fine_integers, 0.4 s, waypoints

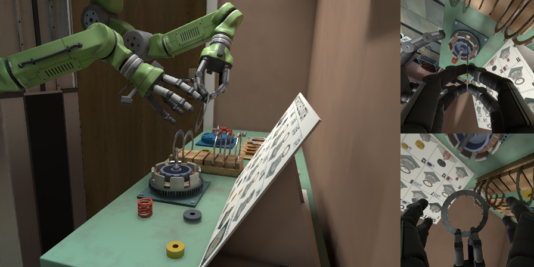R 409 19 199, 70 33 -63, -65 65 -40, 125, tips 18 -71 147, 18 70 147, -18 70 147, -18 -70 147. L 451 75 232, -3 -54 -84, 86 42 -30, 0, tips 18 6 146, 18 -6 146, -18 -5 146, -18 6 145. Base. Camera 727 -634 306, -37 90 -23, 92 39 2
40933,1946,19898,-10494,19923,-534,12515,1828,-7093,14666,1842,7021,14675,-1842,7027,14704,-1842,-7043,14679,45099,7509,23222,13801,24209,-7367,0,1844,552,14588,1842,-568,14596,-1842,-519,14560,-1842,610,14548,0,0,0

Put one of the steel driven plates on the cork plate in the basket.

42751,4512,21253,-9323,17157,-618,12544,1828,-7030,14666,1842,7008,14670,-1842,7004,14715,-1842,-7022,14694,45172,7528,23257,13747,24216,-7376,0,1844,-1507,13408,1842,2329,12706,-1842,2298,12772,-1842,-2141,12846,3,-2,0
